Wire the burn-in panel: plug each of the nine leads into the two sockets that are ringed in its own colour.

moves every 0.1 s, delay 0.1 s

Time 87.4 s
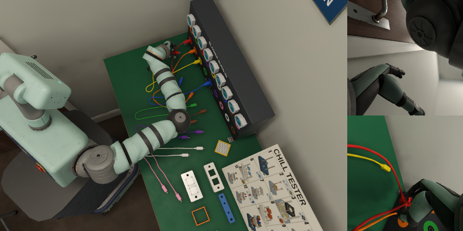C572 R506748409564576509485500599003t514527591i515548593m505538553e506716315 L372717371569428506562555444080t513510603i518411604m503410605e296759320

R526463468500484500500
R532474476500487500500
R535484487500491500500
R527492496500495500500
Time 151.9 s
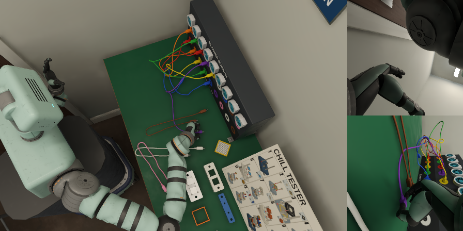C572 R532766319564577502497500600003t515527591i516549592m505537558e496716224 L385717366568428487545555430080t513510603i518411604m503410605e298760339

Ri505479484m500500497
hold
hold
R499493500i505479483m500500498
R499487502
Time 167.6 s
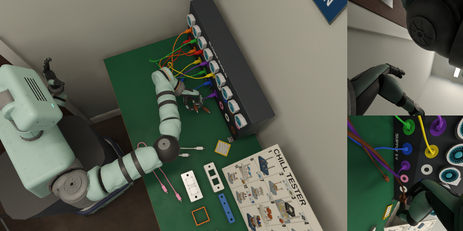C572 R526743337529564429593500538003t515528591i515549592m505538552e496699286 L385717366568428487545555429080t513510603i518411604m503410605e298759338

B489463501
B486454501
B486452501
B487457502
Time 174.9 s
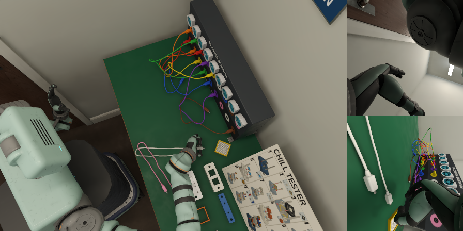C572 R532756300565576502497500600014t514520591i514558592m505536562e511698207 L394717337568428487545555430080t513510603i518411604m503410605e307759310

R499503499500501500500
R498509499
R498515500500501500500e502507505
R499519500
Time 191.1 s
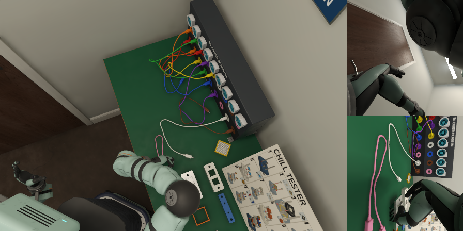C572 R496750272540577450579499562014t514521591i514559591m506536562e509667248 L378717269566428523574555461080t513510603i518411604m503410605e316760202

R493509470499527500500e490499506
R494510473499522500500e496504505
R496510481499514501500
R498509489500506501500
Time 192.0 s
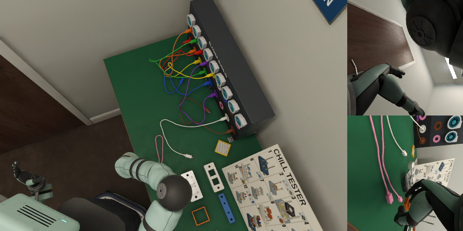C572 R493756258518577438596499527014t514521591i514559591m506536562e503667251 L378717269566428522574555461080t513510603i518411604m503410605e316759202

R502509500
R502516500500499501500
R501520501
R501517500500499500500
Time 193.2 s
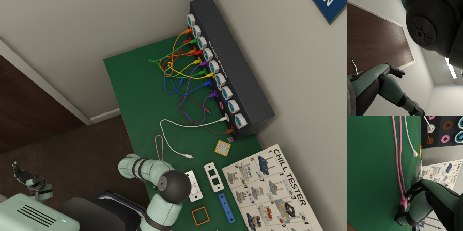C572 R493766259518576438596500529012t514522591i514557591m506536562e503675256 L378717269566428523574555461080t513510603i518411604m503410605e316759202

Rt500502500i500495500
Rt500502500
Rt500502500i500495500
Rt500503500i500495500
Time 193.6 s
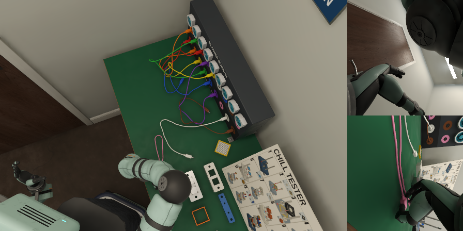C572 R493766259518576438596500529005t514526591i515551592m506536562e503675256 L378717269566428523574555461080t513510603i518411604m503410605e316759202

Ri500497500
Rt501507496i502492495m500500499
Rt502516490i503484489m500500497
Rt503523485i505479484
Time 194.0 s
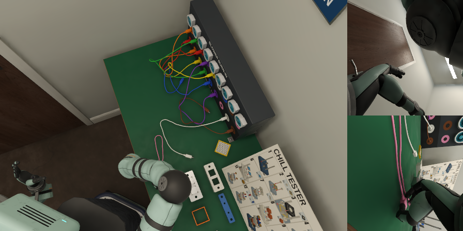C572 R493766259518576438596500529003t514527591i515549592m506536562e503675256 L378717269566428523574555461080t513510603i518411604m503410605e316759202

Rm500500497
Ri504479484m500500497
Rt504523485i505478483
Rm500500497
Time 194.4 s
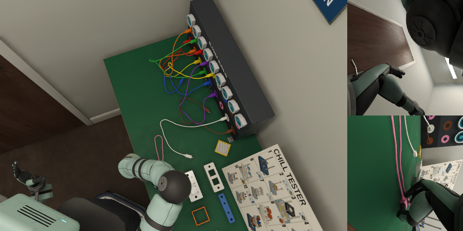C572 R493766259518576438596500529002t514528591i516549592m506536558e503675256 L378717269566428523574555461080t513510603i518411604m503410605e316759202

hold
hold
R500492498t504524484i505477483m500500498e504498497
R501484501500499500500
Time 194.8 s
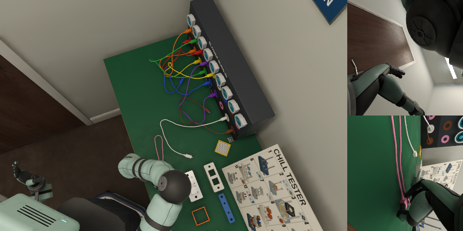C572 R493766259518576438596500529002t514528591i515548592m506536556e503675256 L378717269566428523574555461080t513510603i518411604m503410605e316759202

R507477511500494500500
R513474524500487500500i505478481m500501498
R520478538500480500500
R526485548500474500500e523510490
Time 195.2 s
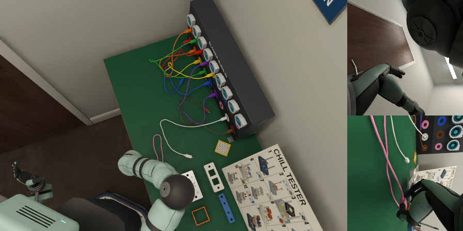C572 R497758265524576440592501538002t514527591i516548593m506537554e506669252 L378717269566428522574555461080t513510603i518411604m503410605e316759202

R528491550500470500500e532521489
R528494548501468500500
R526495546502468500500
R525497544501468500500
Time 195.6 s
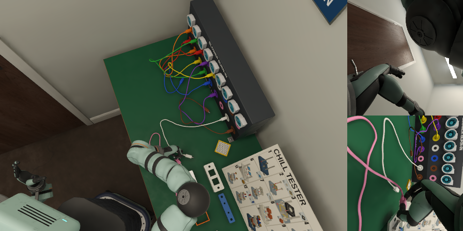C572 R509753287547576455568502574003t514527591i516548593m506537553e518676246 L378717269566428523574555461080t513510603i518411604m503410605e316760202

R526498543501467500500
R527498543502467500500
R528499544502467500500e518516482
R529500546501467500500e512513487
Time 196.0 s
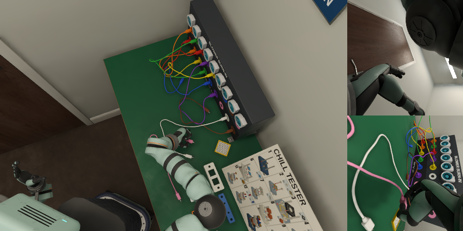C572 R523752311562577486520501598003t514527591i516548593m506537553e531689236 L378717269566428522574555461080t513510603i518411604m503410605e316760202

R531501548501468500500e507512493
R533502548501470500500
R533503543502475500500
R530502535502481500500
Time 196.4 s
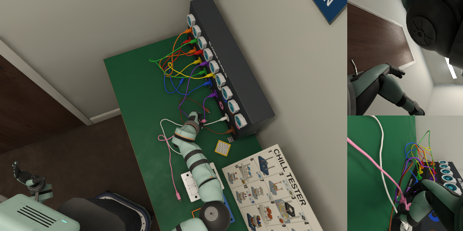C572 R536753330563577511480502598003t514528591i516548593m506537553e532692236 L378717269566428523574555461080t513510603i518411604m503410605e316759202

R523501523502489500500
R516500512
R507499504
hold
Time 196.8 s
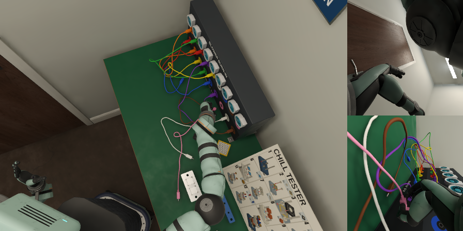C572 R546754342560577523462501593003t514527591i516548593m506537553e529696240 L378717269566428523574555461080t513510603i518411604m503410605e316759202

hold
hold
hold
R501499502500500501500
R503499504500501502500
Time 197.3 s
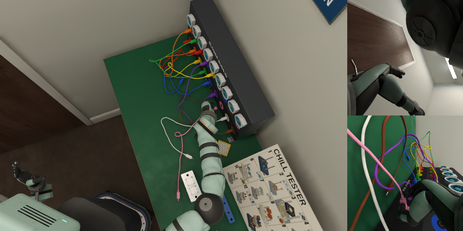C572 R547754342560577524462500593003t514527591i516548593m506537553e529697241 L378717269566428522574555461080t513510603i518411604m503410605e316759202

R504499503499501502500
R504498502499501502500
R504498502
R506498501
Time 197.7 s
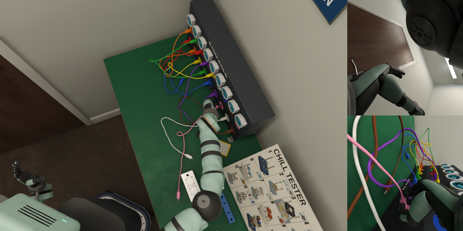C572 R549755344557579522463500593003t514527591i516548593m506537553e528698243 L378717269566428523574555461080t513510603i518411604m503410605e316759202

R506498501
R508498501
R509500501
R510500500
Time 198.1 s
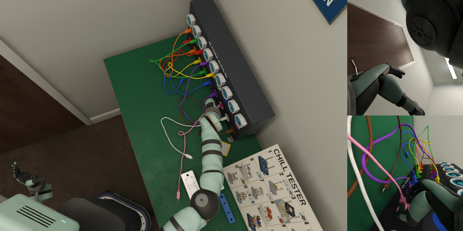C572 R551754345557579522464500593003t515527592i516548593m506537553e527700244 L378717269566428522574555461080t513510603i518411604m503410605e316759202

R511500499
R510501499
R509501499i505478483
hold
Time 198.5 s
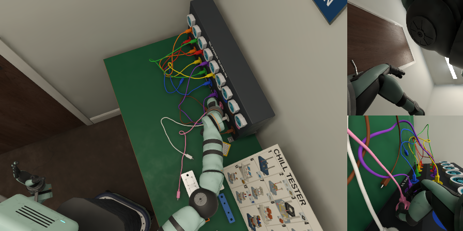C572 R553754346557579523463500593003t517527591i516548592m506537553e526702245 L378717269565428522574555461080t513510603i518411604m503410605e316759202

hold
R504500499500500500500t501519488i504482488
R501499500t500507497i501493497
R500499499t500499500i501500500
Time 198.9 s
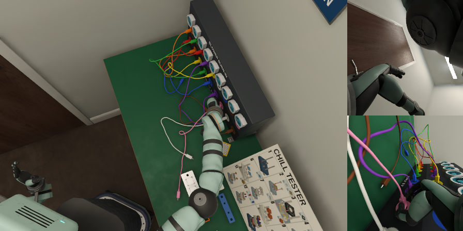C572 R553754346557579523463500593003t517527591i515547592m506537553e526702245 L378717269566428523574555461080t513510603i518411604m503410605e316760202

R499498499t500499500i500502500
R496496497t500498500i500503500e500493500
R490491495t500498500i499503500
R481483491t499494501i499507500m500500501
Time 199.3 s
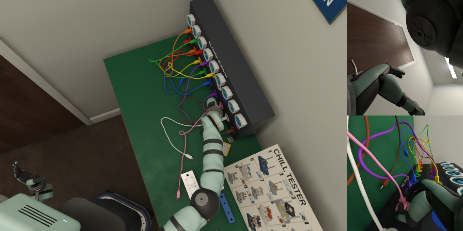C572 R552754345557579523463500593007t517524591i516550592m506537553e527700244 L379717269566428522574555461080t513510603i518411604m503410605e316760202

R473476488t498492499i499509499m500499505
R467469486t498496499m500498506
R464464485t498500499m500499506
R464462484i499501500m500500505
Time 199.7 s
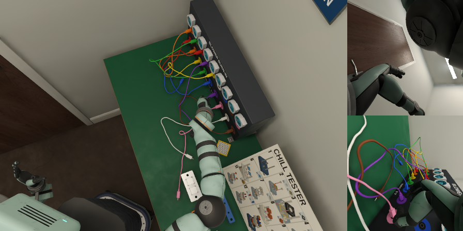C572 R539742341557579523463500593016t515518591i515558591m506536558e529689239 L378717269566428522574555461080t513510603i518411604m503410605e316759202

R464462484t499502500
R465460485e495473492 Le501501500
R466459486m500501501e492473494
R466459486e492476495
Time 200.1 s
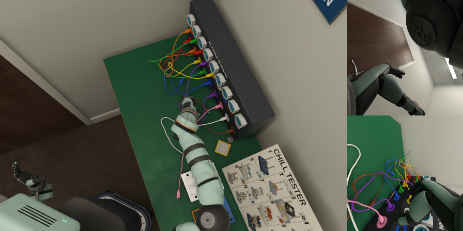C572 R524726334557579523463500593015t514520591i514558591m506536561e529677234 L378717269566428522574555461080t513510603i518411604m503410605e316759202

R465460486e491478496
R464462485e489477496
R463465485e487478498
R466470486e488481498
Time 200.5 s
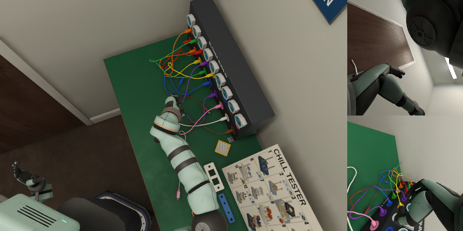C572 R508709328557579523463500593015t514520591i514558591m506537562e525666231 L378717269566428522574555461080t513510603i518411604m503410605e316759202

R472475488e489484499
R480482491
R488488494
R494494497
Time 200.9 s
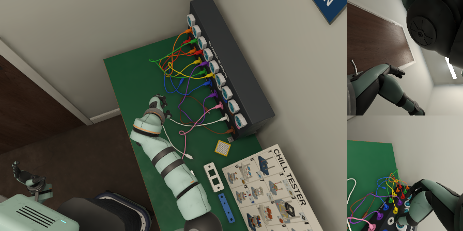C572 R497700324557579523463500593015t514520591i514558591m506537562e520659230 L378717269566428522574555461080t513510603i518411604m503410605e316759202

hold
hold
hold
R500498498 B501501497
B503505489
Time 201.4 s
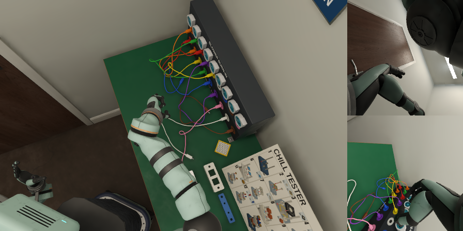C572 R496699324557579523463500593015t514520591i514558591m506537562e520658230 L378717269566428523574555461080t513510603i518411604m503410605e316759202

B507511478
B511516467
B515521456
B518525447
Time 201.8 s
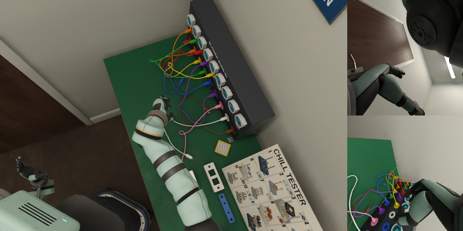C572 R502699321558579519469500595015t514520591i514558591m506537562e519658227 L381717275567428518571555456080t513510603i518411604m503410605e315759212

B521529439
B523532433
B525533429
B526534426
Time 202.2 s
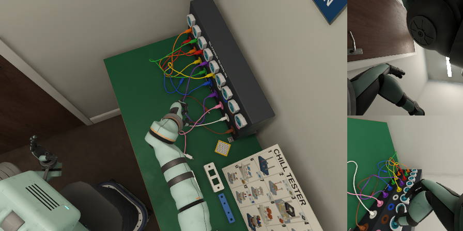C572 R519699314561579506490500600015t514520591i514558591m506537562e516658217 L391717295569428504560555442080t513510603i518411604m503410605e314759252

B527535425
B527535424
B525534427
B523532432
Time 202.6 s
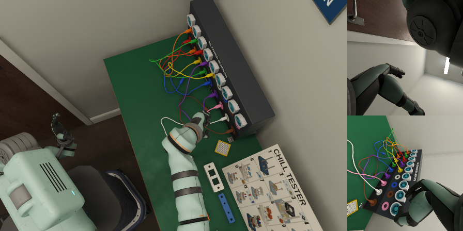C572 R534699304561579493511500599015t514520591i514558591m506537562e512658210 L405717311568428489547555431080t513510603i518411604m503410605e319759280

B521529439
B519525446
B515521454
R500499498 B511517465
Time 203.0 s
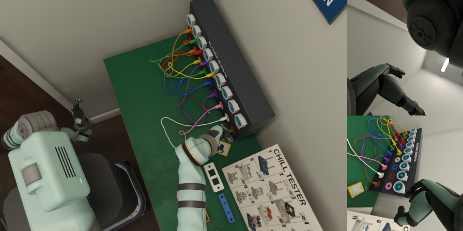C572 R546699292559579482530500595015t514520591i514558591m506537562e506658204 L421717324565428476533555423080t513510603i518411604m503410605e331759310

B508512476
B505506488
hold
hold
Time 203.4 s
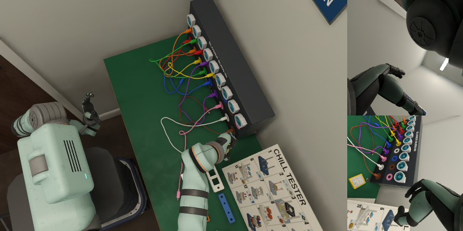C572 R551699286557579477537500593015t514520591i514558591m506537562e503658202 L428717328563428471527555421080t513510603i518411604m503410605e337759321

hold
hold
hold
hold
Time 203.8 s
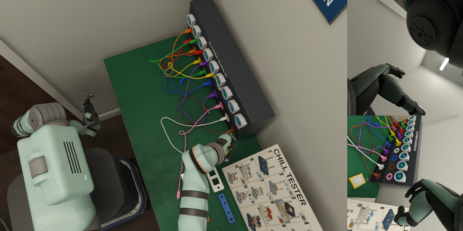C572 R551699285557579477537500593015t514520591i514558591m506537562e504658202 L428717327563428471527555421080t513510603i518411604m503410605e337759321

Rt500498503i499503505
Rt500490510i498513511
Rt500478514i499524513
Rt500474510i500524508
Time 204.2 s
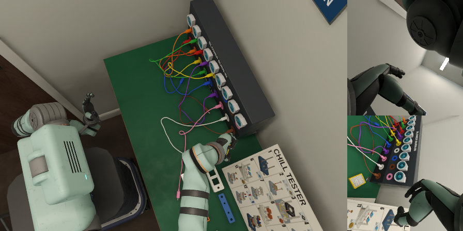C572 R551699286557579477537500593019t514518594i513562597m506537562e504658202 L428717328563428471527555421080t513510603i518411604m503410605e337759321

Rt500479503i501518501
Rt499489499
Rt499494499
hold
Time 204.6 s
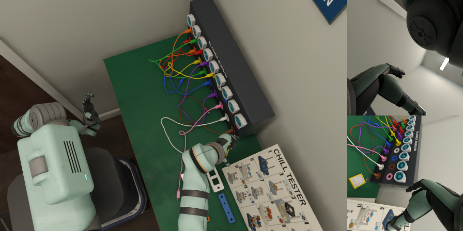C572 R551699286557579477537500593057t514493604i513588604m506537562e504658202 L428717328563428471527555421080t513510603i518411604m503410605e337759321

hold
hold
R496502497500502500500t500504501i500490502
R491507493501504500500t500510501i500484502
R485514488502508501500t500515501i500483501
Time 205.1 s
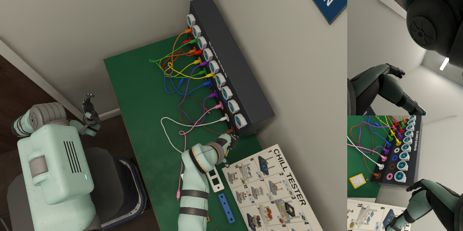C572 R550700285557579476538500592060t513490603i513587604m506537562e503658202 L428717328563428471527555421080t513510603i518411604m503410605e337759321

R478521483502513501500t500513500i500487500
R472525478503520502500t500512500i500489500
R467527475504525503500t500512500i500488500
R466527475504527503500t500513500i500489500
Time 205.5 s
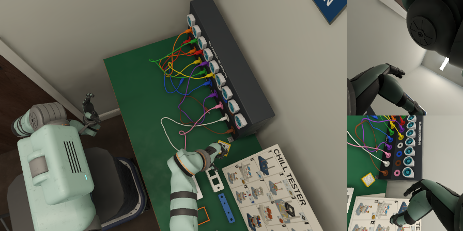C572 R541709278550581469556497583035t513506604i513569605m506537562e502656200 L428717328563428471527555421080t513510603i518411604m503410605e337759321

R468526475503528503500t500511500i500495500e489484520
R469526475503529503500t500499500e488484524
R470526476504529503500t500508498i501488497m500500499e489487525
R471528476504529503500t500501500i500498500m500500501e494494524
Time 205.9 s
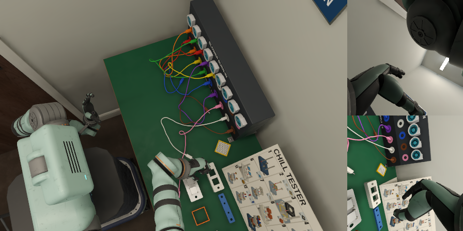C572 R524723265528586457588495548020t513516605i513559605m506537562e496648209 L428717328563428471527555421080t513510603i518411604m503410605e337759321

R472531476504529504500t500504500e500502523
R474536478504528504500t500506499i500496499m499500500e503506526
R476541480504526503500t501520494i502481493m500500497e504510530
R482540485503521502500t500502500i500499500m499500500e507515528
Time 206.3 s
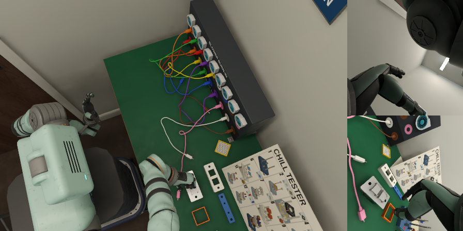C572 R513737256508589455599497512013t513520604i513556605m506537562e496649217 L428717328563428471527555421080t513510603i518411604m503410605e337759321

R490535491502515502500t499496501i499508502m500500501e510519522
R495525495501508501500t499490503e509516515
R498515498501503500500
R499507499
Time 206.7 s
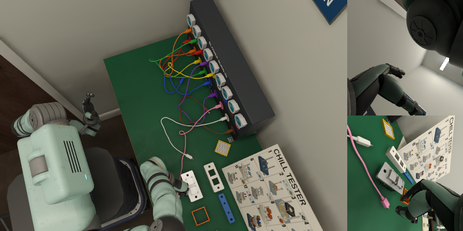C572 R508753252495590458599499488011t513523604i513556605m505537562e500656228 L428717328563428471527555421080t513510603i518411604m503410605e337759321

R499501499
hold
hold
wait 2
R500498499
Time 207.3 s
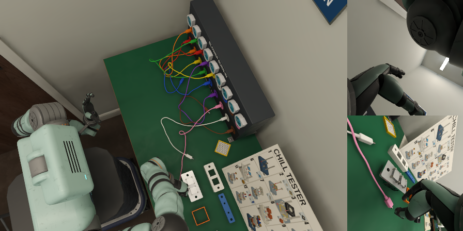C572 R508755252495591458599500487014t513521604i513557605m505537562e500657228 L428717328563428471527555421080t513510603i518411604m503410605e337759321

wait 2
R501501500500499500500t500502500i500498500
R501505500500498501500t501508499i501494499m500500499
R501509500500498501500t500502500i500498500m500499500
R501512500500498500500t501508498i501493498m500500499
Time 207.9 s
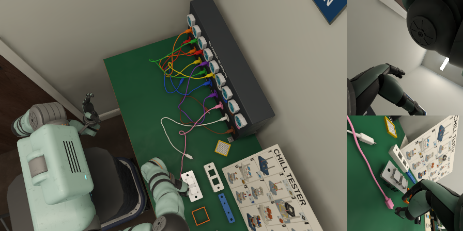C572 R508756252495591458599500489011t513523604i513555605m505537562e501658228 L428717328563428471527555421080t513510603i518411604m503410605e337759321

R500511500t500498500i500502500m500500501
R499506499
R499502499t499496501i499504501
hold
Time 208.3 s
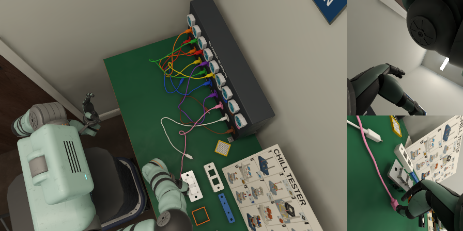C572 R509761252496590458600500490008t513525604i513554605m505537563e503661231 L428717328563428471527555421080t513510603i518411604m503410605e337759321

hold
hold
R499502499
R499506499
R499507499
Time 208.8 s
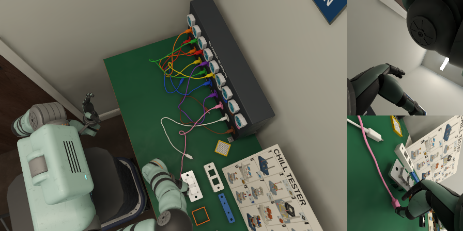C572 R509761252495591458600500490010t513523604i513555605m505537563e503662231 L428717328563428471527555421080t513510603i518411604m503410605e337759321

R499506499
R499504499
hold
hold
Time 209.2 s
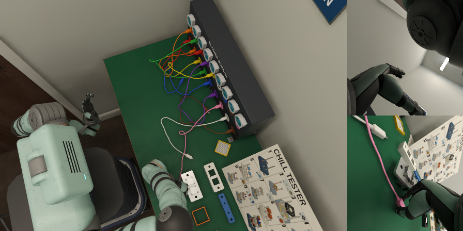C572 R508764252496591458600500490010t512523604i513554605m505537563e504664233 L428717328563428471527555421080t513510603i518411604m503410605e337759321

Rt500503500i500499500
Rt501505500i501497500
hold
Rt501505500i500496500
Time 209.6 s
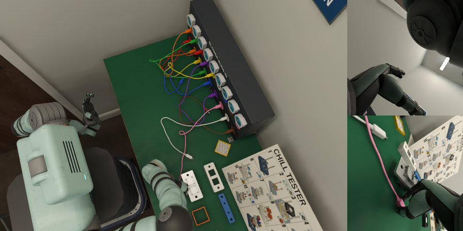C572 R508764252496591458600500490008t512525605i513554605m505537563e504664233 L428717328563428471527555421080t513510603i518411604m503410605e337759321

Rt501505500
Rt501505500i501496500
Rt501505500i501495500
Rt501501500i501496500
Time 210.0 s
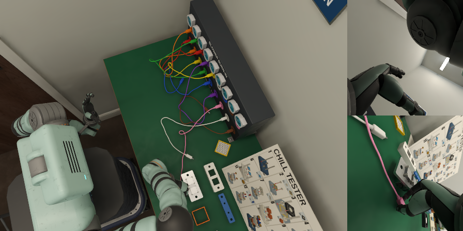C572 R508764252496591458600500490003t512529605i513552606m505537563e504664233 L428717328563428471527555421080t513510603i518411604m503410605e337759321

Rt501505498i501494498m500500499
Rt501510496i501490496m500500497
Rt501513495i502487495
Rm500500497
Rm500500497
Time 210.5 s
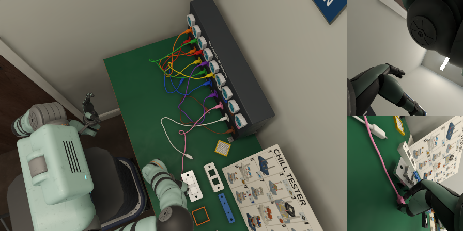C572 R509764252496591458600500490001t513531604i513552605m505537561e504664233 L428717328563428471527555421080t513510603i518411604m503410605e337759321

Rt501510497
Rm500500497
hold
hold
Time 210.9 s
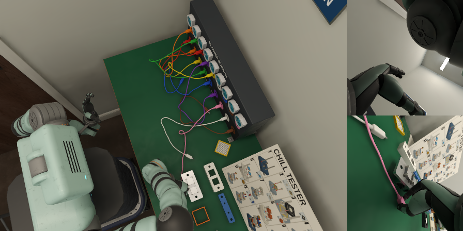C572 R509764252496591458600500490001t512531604i513552605m505537558e504664233 L428717328563428471527555421080t513510603i518411604m503410605e337759321

R498497499m500500498
R498493498
R496487495t501509497i502489496m500500498
R493483492t501505498i501493498m500500498
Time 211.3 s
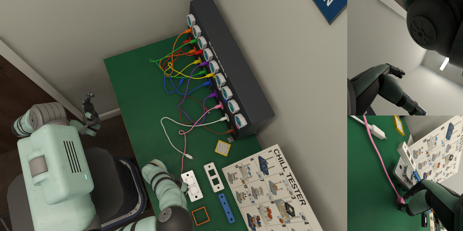C572 R508763252496591458600500490001t512531604i513552605m506537555e503663232 L428717328563428471527555421080t513510603i518411604m503410605e337759321

R487488486t501504499i501494499
R483497482m500501500e500496494
R487507485500500500500i501494498m500500501
R492514490
